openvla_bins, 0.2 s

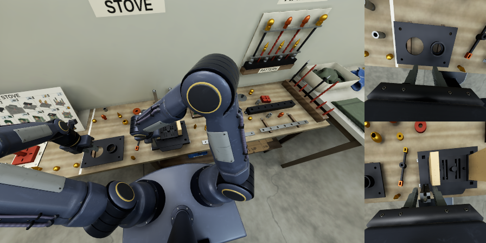R -166 86 659, -5 31 95, 98 -17 11, 38. L -474 149 633, 1 53 85, 98 -17 10, 38. Base. Camera 756, 0 -53 -85

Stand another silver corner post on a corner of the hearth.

129 120 118 128 128 128 88 128 128 128 128 128 128 87 128 128 128
